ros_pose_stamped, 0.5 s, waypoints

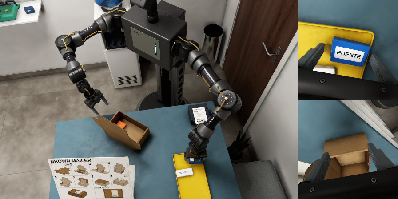R 544 -54 136, -4 42 -91, -100 -9 0, 80. L 441 572 27, 0 0 -100, -62 78 0, 97. Base. Camera 938 749 1489, -39 -37 -84, -61 79 -7
right_pose: {position: {x: 0.5438, y: -0.0543, z: 0.1361}, orientation: {x: -0.721, y: 0.658, z: 0.158, w: 0.145}}
right_gripper: {position: 0.0799}
left_pose: {position: {x: 0.4411, y: 0.5717, z: 0.0272}, orientation: {x: 0.329, y: -0.944, z: -0.001, w: 0.000}}
left_gripper: {position: 0.0970}
base: {forward: 0.0000, left: 0.0000, turn_left: 0.000}

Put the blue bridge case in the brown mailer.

right_pose: {position: {x: 0.5432, y: -0.0546, z: 0.1365}, orientation: {x: -0.721, y: 0.658, z: 0.158, w: 0.145}}
left_pose: {position: {x: 0.4399, y: 0.5721, z: 0.0244}, orientation: {x: 0.329, y: -0.944, z: -0.001, w: -0.001}}
left_gripper: {position: 0.0595}
